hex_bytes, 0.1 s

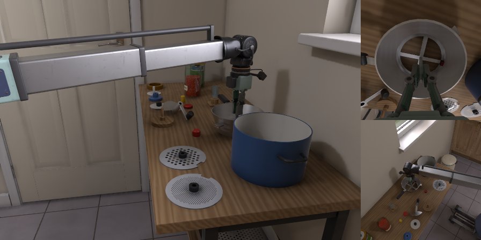R 207 342 936, 0 100 0, 41 0 -91, 9. Base. Camera 418, 0 38 93, 100 0 0

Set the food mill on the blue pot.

8007FF7D68018007F2FFE800800800
